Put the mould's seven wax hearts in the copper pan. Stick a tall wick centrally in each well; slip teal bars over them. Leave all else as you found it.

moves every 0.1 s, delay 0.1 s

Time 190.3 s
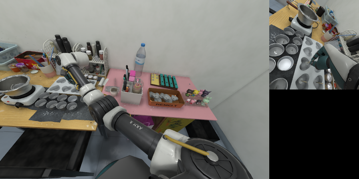C545 R411617364500600500404500527000t516541624i516554626m506544570r490541563l479539557e481584297 E462536

R502502499501500503500
R504506499502500505500
R505512498502500505500
R503515499502500504500
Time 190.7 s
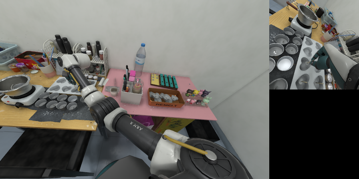C545 R411618364496600501404496527000t515541625i516555626m506544570r490541563l479539557e483587296 E462536

R502518498
R501517499
R500512499
R500509499
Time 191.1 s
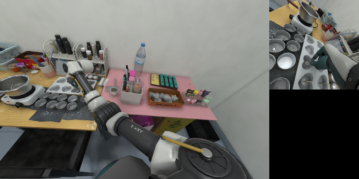C545 R412625364493600503404492527000t515541625i516555626m506544570r490541563l479539557e484593295 E462536

hold
hold
hold
hold
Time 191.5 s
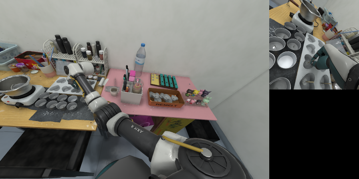C545 R412628364492600503404492527000t515541624i516555626m506544570r490541563l479539557e485593295 E462536

R500498498
R500497498
R500497498
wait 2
R500497498t500501500i500498500
Rt500501500i500499500
